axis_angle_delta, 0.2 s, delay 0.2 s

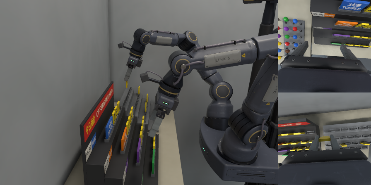R 571 -119 308, 34 0 -94, -1 -100 0, 35. L 424 333 274, 34 0 -94, 0 -100 0, 107. Base. Camera 421 1008 620, 7 -94 -33, -100 -8 2

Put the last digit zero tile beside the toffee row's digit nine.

right position: 1.6 7.0 -4.4; rotation: 0.60 -0.71 0.38 0.2; gripper: 2.7
left position: 0.0 0.0 0.0
base: 0.0 0.0 0.0
